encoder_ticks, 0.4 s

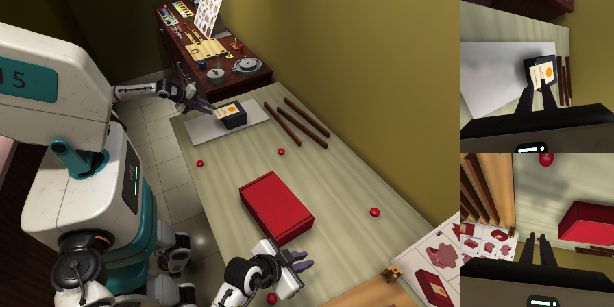R joints 74 71 -75 119 59 -55 39, 559 -267 148, 68 21 -70, -29 96 0, 14. L joints 107 115 -109 129 60 -52 -58, 416 506 126, 70 12 -71, 70 13 71, 19. Torso joints 369. Base. Camera 382 -484 874, 6 67 -74, 97 -21 -11
2892,2855,1199,3406,2721,1425,2489,14,3271,3361,803,3511,2732,1461,1389,19,369,0,0,2048

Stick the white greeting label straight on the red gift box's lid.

2892,2855,1199,3406,2721,1424,2490,14,3264,3365,790,3503,2719,1483,1388,19,369,0,0,2048
